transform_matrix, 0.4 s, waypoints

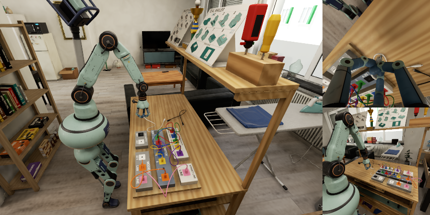R 374 12 925, -1 -8 -100, 94 34 -4, 4, tips 0 -9 133, -7 -3 121, 1 12 132. Base. Camera 358 -978 1580, 13 86 -50, 99 -15 0
matrix: -0.341 0.940 -0.015 0.374 0.937 0.339 -0.080 0.012 -0.070 -0.041 -0.997 0.925; gripper: 0.004; thumb: 0.000 -0.009 0.133; index: -0.007 -0.003 0.121; middle: 0.001 0.012 0.132
base: 0.000 0.000 0.000

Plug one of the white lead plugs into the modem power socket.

matrix: -0.279 0.960 0.003 0.382 0.960 0.279 0.006 0.090 0.005 0.004 -1.000 0.905; thumb: 0.000 0.005 0.122; index: -0.009 -0.005 0.122; middle: 0.011 -0.007 0.117
